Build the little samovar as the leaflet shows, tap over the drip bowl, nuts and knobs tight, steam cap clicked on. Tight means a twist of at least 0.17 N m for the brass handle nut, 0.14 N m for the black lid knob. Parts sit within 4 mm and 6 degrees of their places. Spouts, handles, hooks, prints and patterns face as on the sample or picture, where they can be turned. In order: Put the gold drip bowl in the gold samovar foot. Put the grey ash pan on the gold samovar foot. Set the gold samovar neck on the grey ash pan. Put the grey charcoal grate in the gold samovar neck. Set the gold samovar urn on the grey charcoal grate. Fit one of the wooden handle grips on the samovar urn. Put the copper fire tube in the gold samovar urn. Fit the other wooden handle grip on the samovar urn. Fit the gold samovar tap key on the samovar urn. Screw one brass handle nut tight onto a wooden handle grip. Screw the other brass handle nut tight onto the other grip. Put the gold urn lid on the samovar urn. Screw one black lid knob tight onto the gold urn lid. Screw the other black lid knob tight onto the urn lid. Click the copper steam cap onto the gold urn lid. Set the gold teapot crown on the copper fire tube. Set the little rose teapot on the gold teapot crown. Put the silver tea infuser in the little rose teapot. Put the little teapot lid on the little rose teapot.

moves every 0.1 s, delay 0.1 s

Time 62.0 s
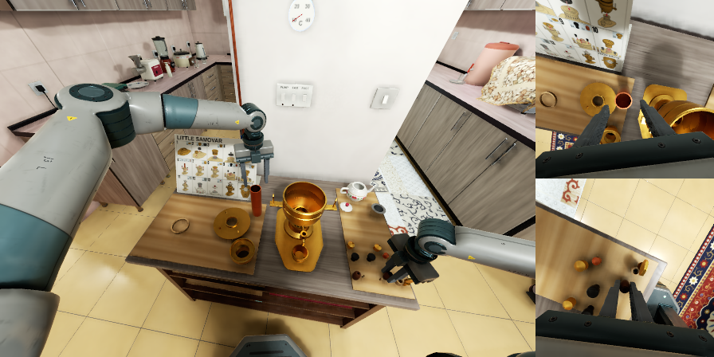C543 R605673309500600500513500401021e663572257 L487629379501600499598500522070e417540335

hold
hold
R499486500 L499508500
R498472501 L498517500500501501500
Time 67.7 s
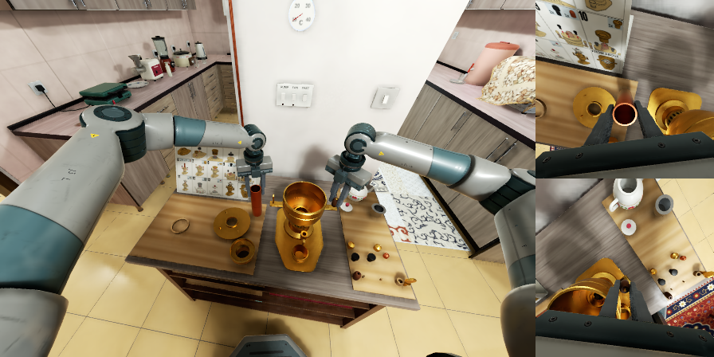C543 R562634359500600500561500421021e633573312 L487645380500600500598500521047e419550336

R499504499
hold
hold
R499499499
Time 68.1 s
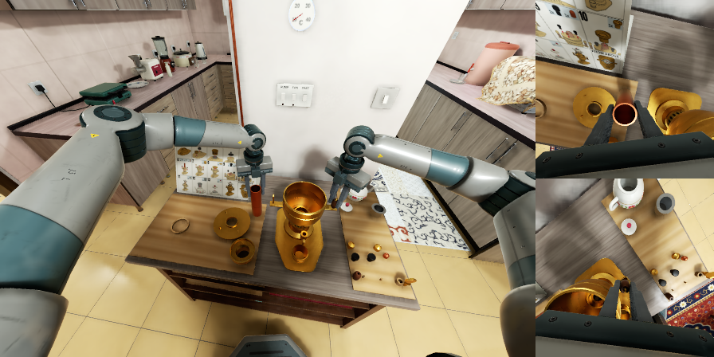C543 R562636359500600500561500421021e633574312 L487645380500600500598500521047e419550336

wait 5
R499499499500500500514
hold
hold
hold
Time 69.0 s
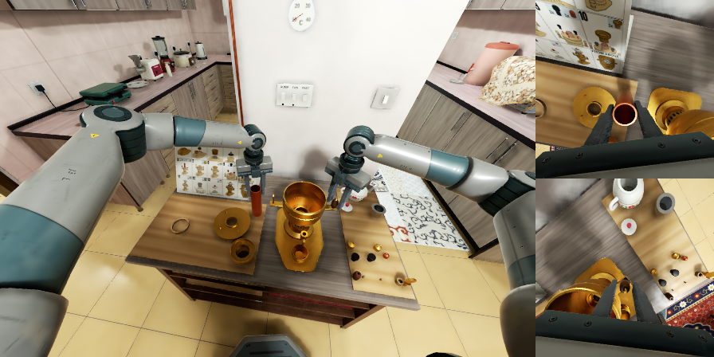C543 R562636359500600500561500421035e632574312 L487645380500600500598500521047e419550336

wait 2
R499486498 L499485499
R499474498 L500468498
R500463496 L503446498500501500500
R501462491500501500500 L506430495500502500500
R504471480500502500500 L512422493500503500500
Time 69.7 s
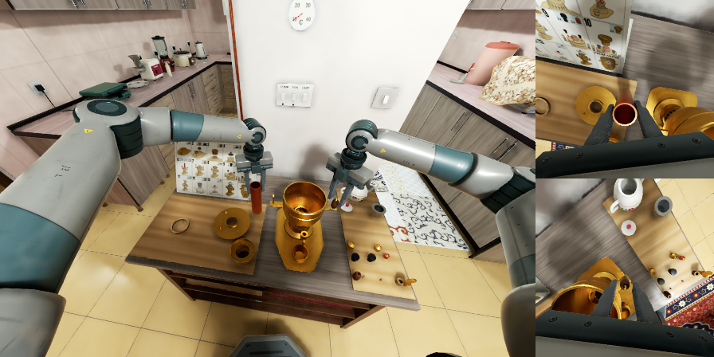C543 R562630359500600500561500421035e633572312 L487638380499600500598501520047e418546335

R507484469500503500500 L518419491e511456494
R512501456500504499500 L525421488500503500500e518457494
R515515446500504499505 L531423486501503500500e525458494
R517528440500504500500 L538426483501503500500e531462494
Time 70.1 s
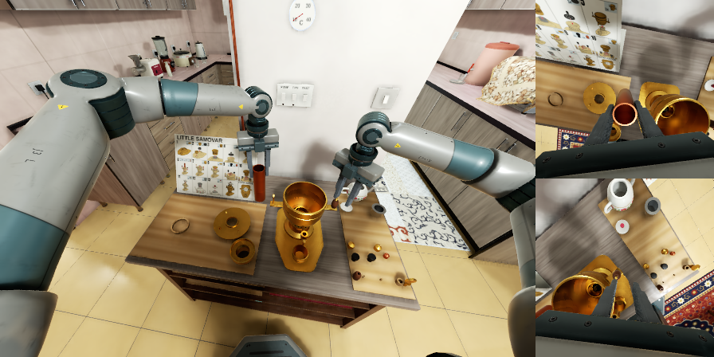C543 R565624351500600500559500419035e637569308 L492613378499600500598501518047e421532334

R517536438500505500500 L544430481500503500500e537465493
R516541439500505500500 L551437478500503500500e545469493
R516544440499505500500 L556446476500504500500e551473493
R515546444499505500500 L559461474500504500500e553481493
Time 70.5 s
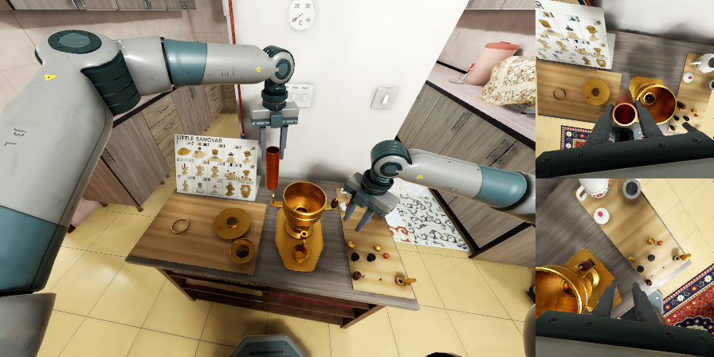C543 R570634333501600501555500416039e646572296 L506591373499600500599501514047e431520332

R514547447499505500500 L559477474500504499500e553490495
R512545455500504500500 L553500477500503499500
R509541463500504500500 L545521481501503499500
R506534474500504500500 L532544486501503500500
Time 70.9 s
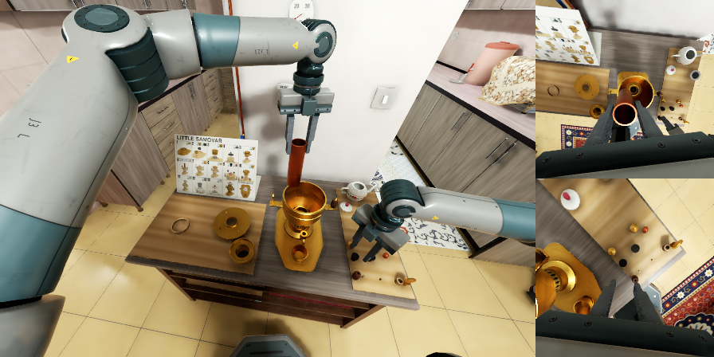C543 R575649316501600500550500414040e652577284 L524582365499600500599501510047e446515330

R503527482 L520560491500504500500
R501516490500502500500 L510565495
R500508495 L503562497500503499500
L500549498e502526507
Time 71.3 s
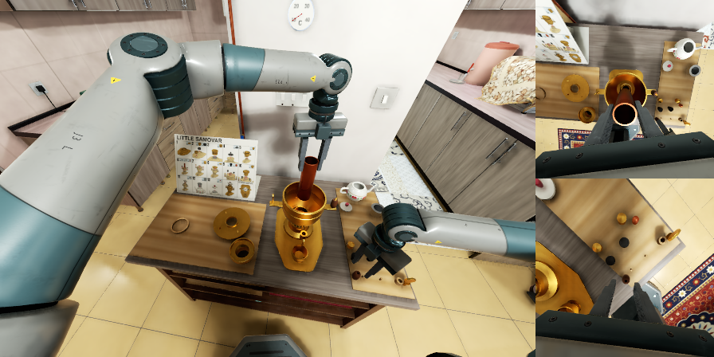C543 R576659309501600500547500412040e654580279 L533598362499600500600501506047e453523332

L499537497500502500500
L499521497500502500500
L499510498
hold
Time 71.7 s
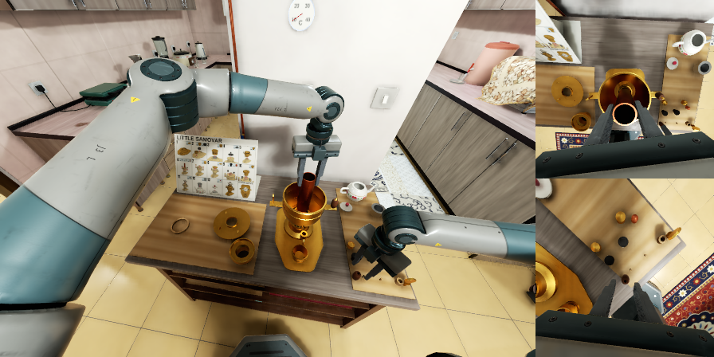C543 R577660309500600500547500412040e654580278 L534613362500600500600500504047e454531334

hold
hold
hold
L499499499
L499501499
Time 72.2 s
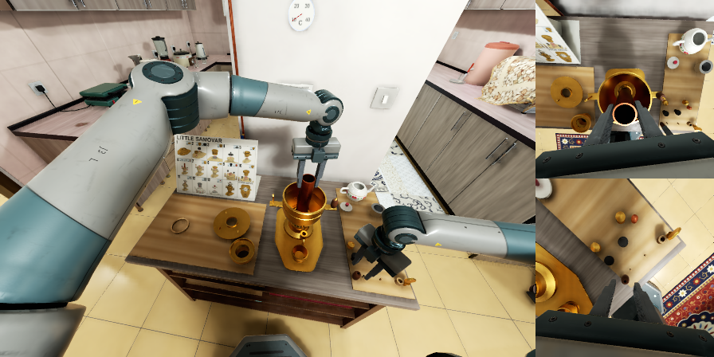C543 R577660309500600500547500412040e654580278 L533614362500600500600500503047e454531334

L499504499
L498505499
L498505499
L498505499
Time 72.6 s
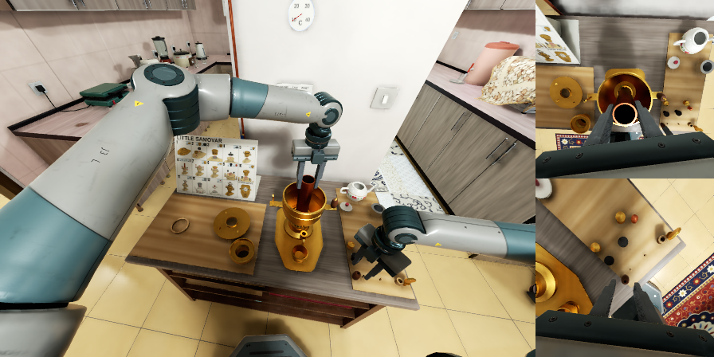C543 R577660309500600500547500412040e654580278 L533615362499600500600500503047e454532335

L499505499
L499506499
L499506499
L498506499
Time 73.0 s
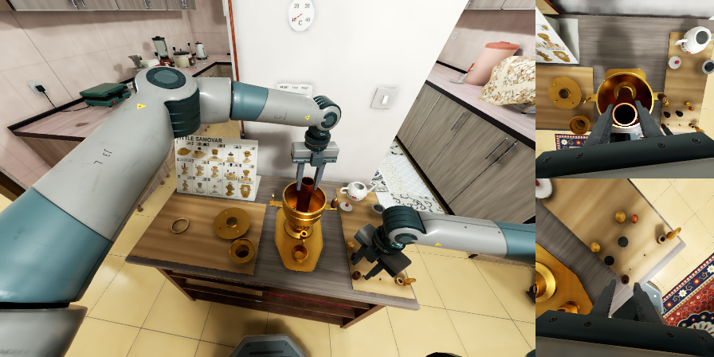C543 R577660309500600500547500412040e654580278 L533618362500600500600500503047e454533335

L498505499
L499505499
L499505498
L499505498
